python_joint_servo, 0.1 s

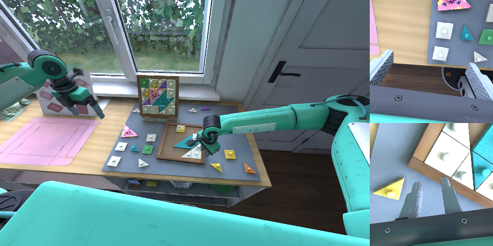R joints 88 24 -109 115 -101 72 -40, 449 -42 829, 1 1 -100, 73 68 1, 28. L joints 56 85 -44 117 93 -102 31, 441 480 1029, 0 0 -100, 0 -100 0, 110. Torso joints 614. Base. Head 9 49. Camera 132 14 1402, 65 10 -75, 15 -99 0
right.servo_j([1.532, 0.424, -1.910, 2.007, -1.769, 1.258, -0.699])
right.gripper.move(0.028)
left.servo_j([0.983, 1.488, -0.769, 2.039, 1.631, -1.783, 0.542])
left.gripper.move(0.110)
torso.move(0.614)
base.move(0.000, 0.000, 0.000)
head.move(0.155, 0.849)

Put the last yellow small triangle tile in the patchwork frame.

right.servo_j([1.529, 0.554, -1.955, 2.144, -1.839, 1.256, -0.672])
left.servo_j([0.983, 1.487, -0.769, 2.038, 1.630, -1.783, 0.541])
